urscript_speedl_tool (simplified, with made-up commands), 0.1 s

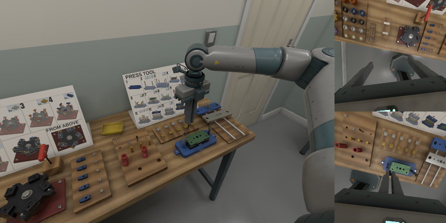R 92 416 487, 0 100 0, 82 0 57, 9. L -501 296 64, 0 100 0, 68 0 74, 128. Base. Camera 1422, 0 61 79, 100 0 0

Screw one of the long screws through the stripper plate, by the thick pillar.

right: speedl(in_tool([-0.032, 0.021, 0.183, 0.01, -0.02, -0.28]), a=5)
right: rq_move(255)
left: speedl(in_tool([-0.003, 0.004, -0.002, 0.00, 0.00, 0.00]), a=5)
left: rq_move(0)
set_base([0.000, 0.000, 0.00])
